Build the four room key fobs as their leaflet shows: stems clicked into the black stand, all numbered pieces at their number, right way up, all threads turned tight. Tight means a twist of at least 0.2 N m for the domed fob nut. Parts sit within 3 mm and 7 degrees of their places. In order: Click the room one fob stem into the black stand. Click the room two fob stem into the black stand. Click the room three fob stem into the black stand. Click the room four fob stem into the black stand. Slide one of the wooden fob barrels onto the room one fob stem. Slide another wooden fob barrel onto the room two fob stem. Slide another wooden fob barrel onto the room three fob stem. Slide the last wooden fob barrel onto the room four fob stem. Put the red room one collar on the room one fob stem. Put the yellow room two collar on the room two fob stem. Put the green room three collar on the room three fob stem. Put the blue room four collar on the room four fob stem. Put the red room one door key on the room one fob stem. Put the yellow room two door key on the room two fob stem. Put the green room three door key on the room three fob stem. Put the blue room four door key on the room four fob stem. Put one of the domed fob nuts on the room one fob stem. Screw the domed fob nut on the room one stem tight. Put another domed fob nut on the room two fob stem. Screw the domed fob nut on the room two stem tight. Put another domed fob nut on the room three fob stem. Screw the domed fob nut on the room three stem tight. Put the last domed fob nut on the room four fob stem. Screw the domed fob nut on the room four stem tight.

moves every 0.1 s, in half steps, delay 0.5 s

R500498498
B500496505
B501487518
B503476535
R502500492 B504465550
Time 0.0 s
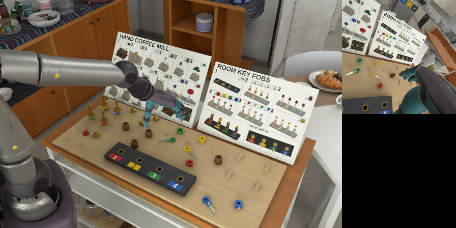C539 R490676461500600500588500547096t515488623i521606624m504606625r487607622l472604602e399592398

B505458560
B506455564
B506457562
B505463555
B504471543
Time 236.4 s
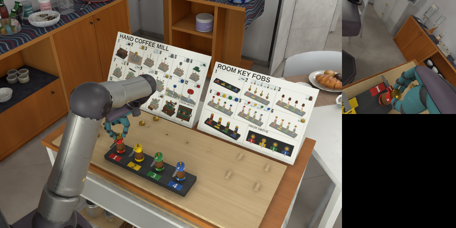C539 R448713484500600499402500519017t515530624i524562625m506562625r490541558l479540553e447623409

R502498496502598498500t501514496i499494498r500501499
R502500496500584498500t501512497m500494498
R502500496500576498500t501510498i499495498m500495498
R500500498500566498500t501509498e465498482
R500500498500560498500t501510497
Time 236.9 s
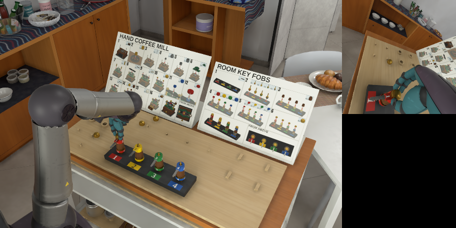C539 R448713484499600499465500594018t515530624i524562626m506562625r490542556l478542551e430614392

R500498498500556500500t501512496i499493498m500493497
R502498498500556500500t502514496i499492498m500492497e478498501
R502500498502556500500t502516495i498491497m500491496
R500500498500562498500t502512497i498494498m499493497e473500513
R502498498500570498500
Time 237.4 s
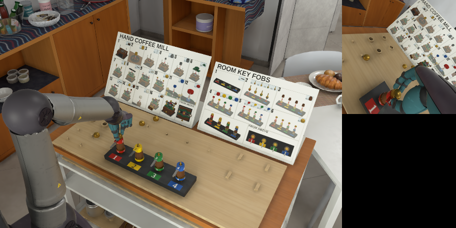C539 R448713484500600499519501598018t515530624i524563625m506563625r490543556l478542551e422613386

R502498498500574498500t502514496i499492498m499492497
R504498498500584498500t502519494i499490497m500490496
R504498498500604498500t502518494
R502498498500622498500t501513496i498493498m500494498e440522587
R502498498500636498500t501515496m500494498
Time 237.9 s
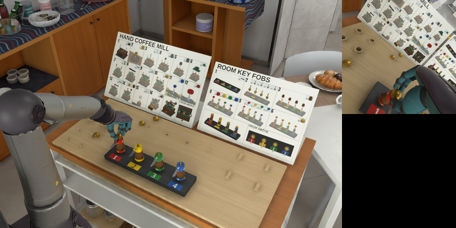C539 R447714484499600499559501581018t515530624i524563625m506563625r490543556l478542551e417613388

R502498498500640498500t501516495i498493498
R502498498500642500500t502518495m500493498
R502498498500642500500t502517495
R500500496500642502500i499494498m500494497
R500500498500640502500t502515496i499495499
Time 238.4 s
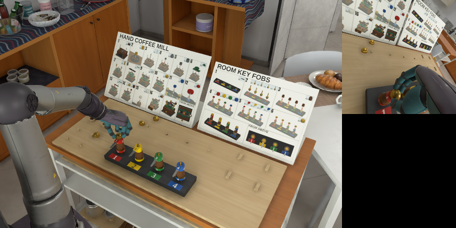C539 R448713484500600500599500515018t515529624i524562625m506562625r490543556l478542551e408616402

R500500498500640502500t502514496i499496499m500495498
R500500498500640502500
R500500498500642502500
R502500498500624504500t503513497
R502498498500580504500
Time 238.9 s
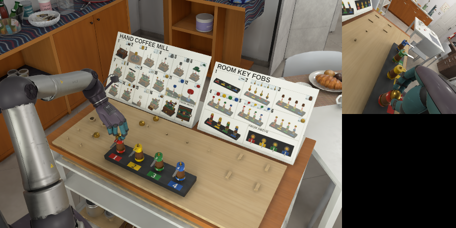C539 R448713484501600501562500422018t515529624i524561625m506562625r490543556l478542551e400629426

R502498498502538504500t504512497
Rm500495498
Rt505511497i499497499
hold
Rt504509498m500496498
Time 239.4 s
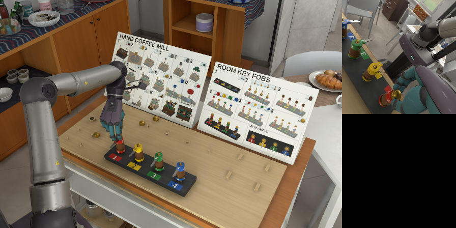C539 R448714484501600499474499403018t513529624i524561625m506563626r490543556l478542551e407638440

R500498498500498500500t501504499i500498499m500498499
R500498498500492500500t499499500i500501500m500501500
R500500498500472500500t499497500i500502500m500502500
R500500498502446500500t500495500i500504500m500505500
R500500498502416500500t501495500i500506500m500506500r500500503l500499503
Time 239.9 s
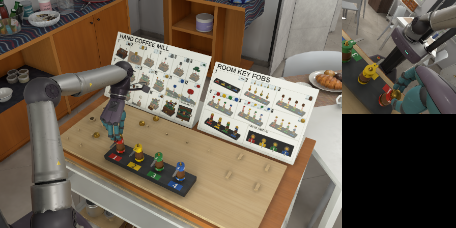C539 R448713484500600500469500405019t514529624i524562625m506563626r490543556l478542551e408638440

R500498496500394500500t501498500r500499504
R498498498500380500500t501500500m500501500r500498507l501498506
R498496498500374500500l500499503
R498498498500372498500r500500504l500500503
R498498498500372498500r500500502l500500502
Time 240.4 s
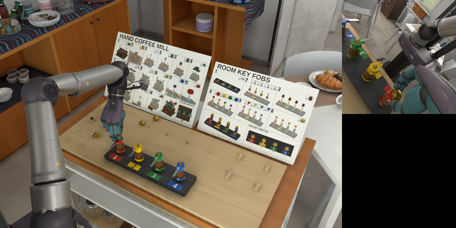C539 R448714484500600500496500400028t514524624i524566625m506568626r490543556l478542551e406637438

R498500498500372498500r500500502
R498500498500372500500
R498502498500372500500r500500502l500500501
R498502498500376500500
R496502498502406498500
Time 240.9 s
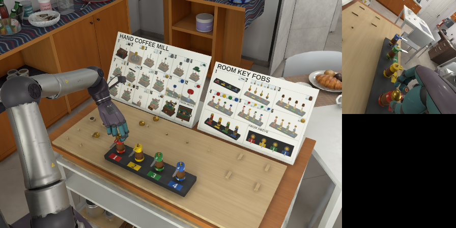C539 R448714484499600500577501436030t514524624i524569625m506569626r490541564l478540557e401626422

R496500496502448498500l501499501
hold
Rr500499500
hold
hold
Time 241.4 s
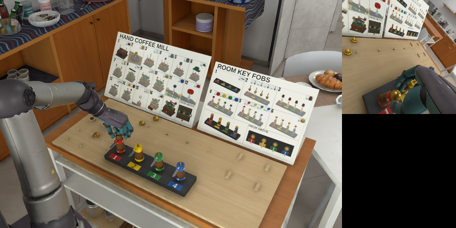C539 R448714484500600499598501520030t514524624i524569625m506569626r490541566l478540559e408616401

R502498498t501505500i500495500m500494500
hold
Ri500495500m500494499
R500500498500502500500t500499500i500495500m500495499
Rt501511497i499495498m500494497r500500499l500500499
R500500498500506500500t502523492i498490496m499490495r500500497l500500497
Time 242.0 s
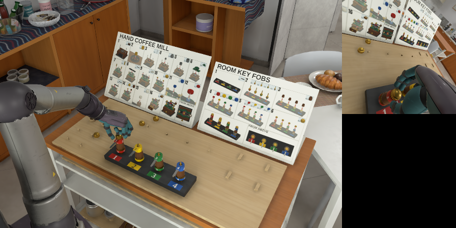C539 R448714484500600500596500529028t515525624i524569625m506568626r490540566l479539560e409615399

R500498498500518500500t503529489i498488495m499488494l501500497
R500498498500534500500r500500497
R502498498500556500500t503522493i498491497m500490496r500500497l501501497
R502498498500576500500m500489496
R502498498500588500500t505525491i498490497m499488495r500500497
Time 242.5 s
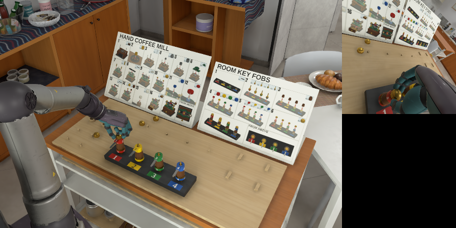C539 R448714484500600500596500527018t515529624i524562625m506562625r490540565l479539558e409616399

R502498496500590500500t506528489i498488496m499486494r500500497l500500498
R502498496500586500500t508531487i498487495m499484492l500500498
R502498496500578500500r500501497l500500498
R502498496500570500500m499484493l500501498
R500498496500564500500t510530488i498488496
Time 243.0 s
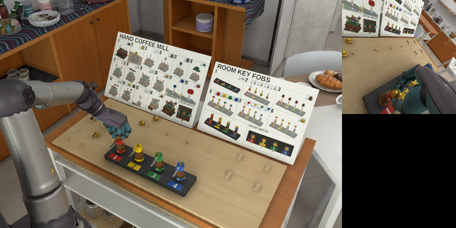C539 R448714484500600500599500485017t512530624i523562624m506563625r490540561l479540554e404620410

R500498496500558502500
R500498496500552502500t511528489i498490496m499485493r499501499l500501499
R500498496500536502500t512527490i497491497
Rt512525491i497491497m500486494r500502499
Rt514524491i497492497m500487494
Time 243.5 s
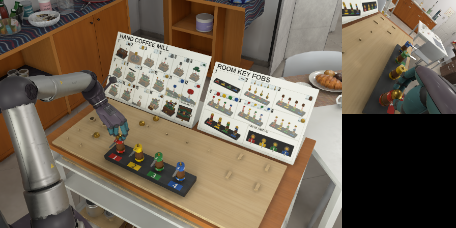C539 R448714484501600500575500434017t510530623i524560624m506563625r490541557l479541551e400627423

Rt514524492
R500498496500502500500t514523492r499501500
hold
Rt507512497i499495498m500493497r500501500
R502498498500500500500t499500500i501500500m499500500r501500500
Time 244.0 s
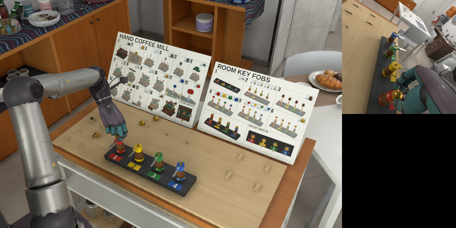C539 R448714484500600500558500418017t510530623i524561625m506563625r490542556l478542551e401630428

R502498498500486500500t499498500i500502500m500502500
R502498498502466500500t500496500i500504500m500505500
R500498498502442500500t503496500i500506500m500506500r500499502l500499501
R498498496500418500500t505496500m500504500r499499502l500499503
R498498496500402500500t504499501r499498506l500498506
R498498498500394500500r499499504l501498506
